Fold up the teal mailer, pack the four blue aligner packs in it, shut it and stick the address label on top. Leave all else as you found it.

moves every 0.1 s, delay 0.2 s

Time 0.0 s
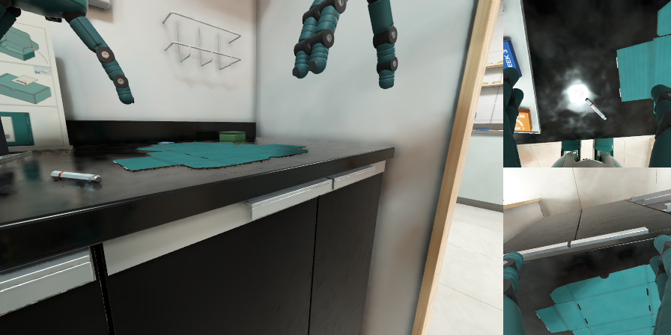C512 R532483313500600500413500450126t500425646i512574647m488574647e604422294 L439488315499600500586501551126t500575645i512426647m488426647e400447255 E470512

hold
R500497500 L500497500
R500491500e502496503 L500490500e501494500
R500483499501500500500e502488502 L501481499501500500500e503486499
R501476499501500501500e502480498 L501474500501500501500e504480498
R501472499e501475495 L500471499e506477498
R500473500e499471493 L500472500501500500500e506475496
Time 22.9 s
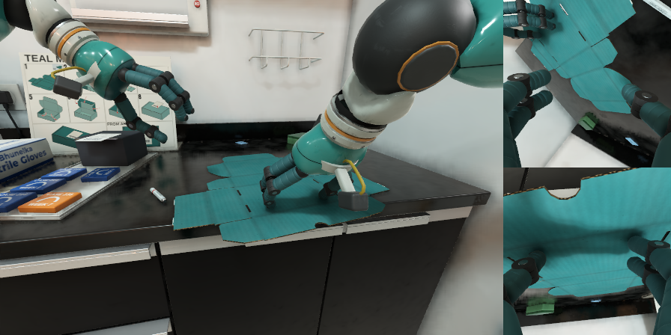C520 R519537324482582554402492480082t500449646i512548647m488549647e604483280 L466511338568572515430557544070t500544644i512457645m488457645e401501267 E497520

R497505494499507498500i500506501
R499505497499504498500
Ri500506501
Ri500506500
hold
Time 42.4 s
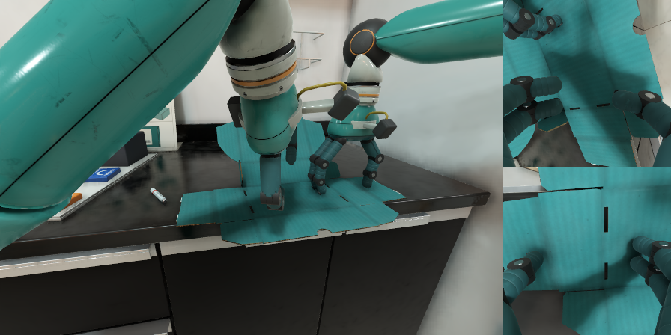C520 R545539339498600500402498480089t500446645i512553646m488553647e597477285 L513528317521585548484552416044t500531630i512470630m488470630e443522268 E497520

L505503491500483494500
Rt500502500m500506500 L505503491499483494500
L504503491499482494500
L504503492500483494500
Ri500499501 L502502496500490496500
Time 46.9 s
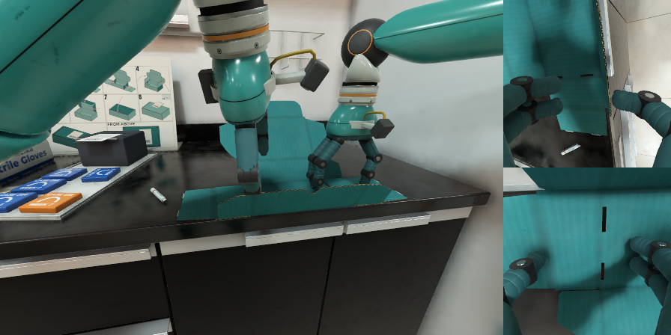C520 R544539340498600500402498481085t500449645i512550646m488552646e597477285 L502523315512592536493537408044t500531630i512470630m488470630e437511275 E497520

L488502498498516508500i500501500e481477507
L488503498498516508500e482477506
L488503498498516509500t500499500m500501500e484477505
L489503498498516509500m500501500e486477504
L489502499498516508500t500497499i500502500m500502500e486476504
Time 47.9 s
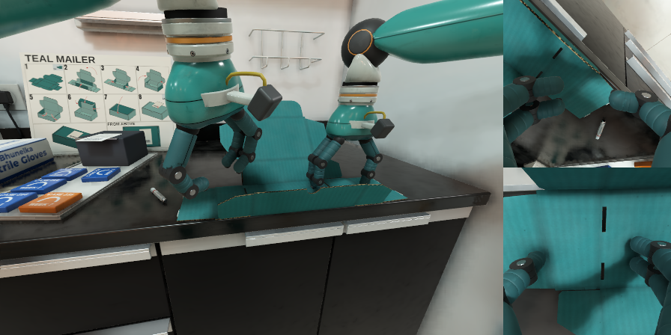C520 R544539340498600500402498481085t500449645i512550646m488552646e597477285 L490526312501596527438522425039t500528630i512472630m488472630e419488280 E497520

hold
L500503501
L499518504500502500500
L498533505500503500500
L499534505500502500500
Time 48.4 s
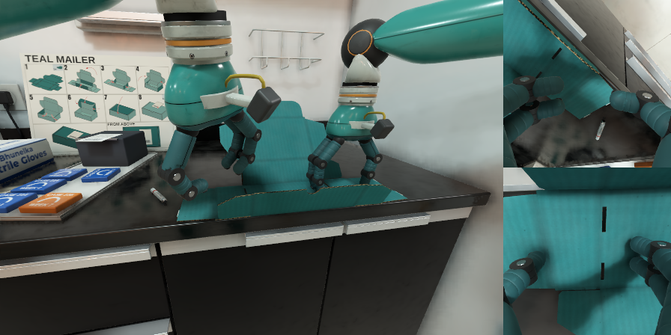C520 R544539340498600500402498481085t500449645i512550646m488552646e597477285 L490527312502596527437522425040t500529629i512472630m488472630e419488280 E497520

L501525505500502500500
L505516504
L510509503
L516504503
L519501505500501500500
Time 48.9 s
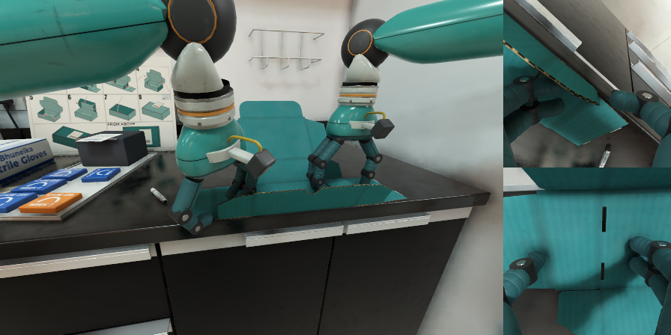C520 R544539340498600500402498481085t500449645i512550646m488552646e597477285 L491541315502596527434521428040t500529629i512472630m488472630e419495278 E497520

L513498510500507500500
L505496516500514499500
L502496518500517499500
L504496518500518500500
L509497517500518500500
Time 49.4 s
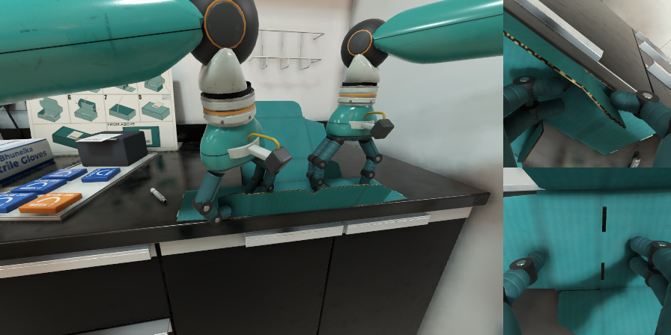C520 R544539340498600500402498481085t500449645i512550646m488552646e597477285 L497540320506596526425522437040t500529629i512472630m488472630e424494280 E497520

L515498515500517499500
L520499511500516499500
L523498506500515500500
L524500500500512500500
L524502494500509500500
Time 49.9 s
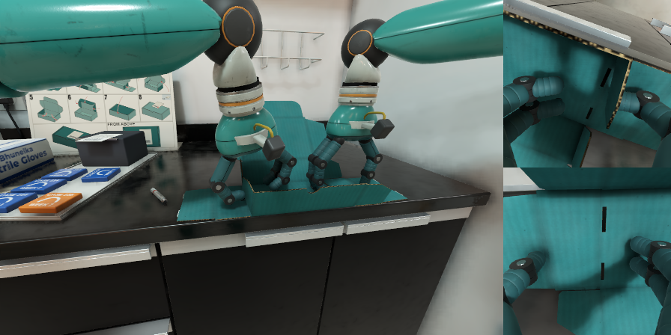C520 R544539340498600500402498481085t500449645i512550646m488552646e597477285 L504539327514596522409522464040t500529629i512472630m488472630e428491282 E497520

L523505490500505500500t500499500
L519506489501502500500
L512505492
L502501498
L488495508499499500500
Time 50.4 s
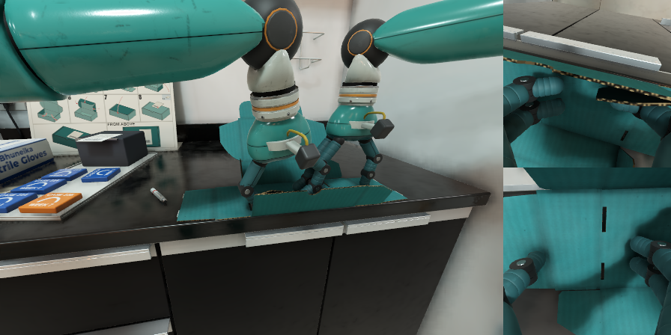C520 R544539340498600500402498481085t500449645i512550646m488552646e597477285 L516540323517596521406522475040t500529629i512472630m488472630e437491283 E497520

L478489514499498500500
L479484512500498500500
L487480506500498500500e488487502
L492471502e492482504
L494465500t500503500i500497500m500497500e495480503
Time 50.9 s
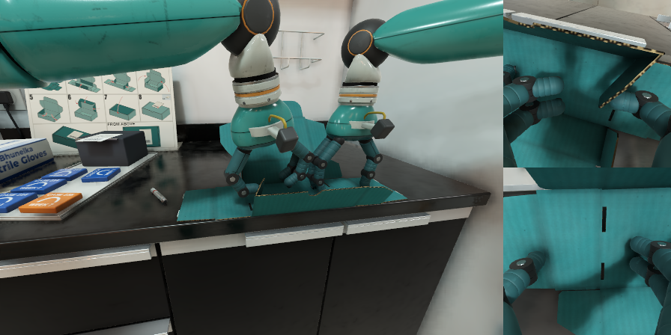C520 R544539340498600500402498481085t500449645i512550646m488552646e597477285 L509535327516596521406522473039t500529629i512472630m488472630e433489283 E497520

L494476501499501501500
L494490502497502502500t500504500i500496500m500496500
L493500503496502503500t500504502i500497502m500497502
L494499503497502503500t500502501i500497502m500497502
L494499503497502502500t500504505i500496505m500496505
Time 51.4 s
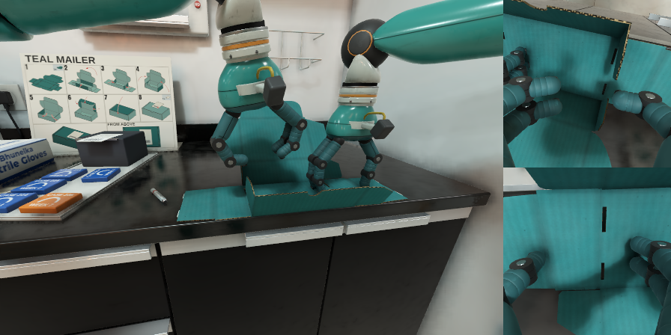C520 R544539340498600500402498481085t500449645i512550646m488552646e597477285 L505524327515597519406519473046t500532629i512469630m488469631e431482284 E497520

L494500503497502502500i500496505m500496505
L493500503497502503500t500505506i500496506m500495506
L494499502497502503500t500502503m500498503
L494499502497502503500t500504506i500496506m500496506
L494499502497502503500t500503503i500498503m500499503
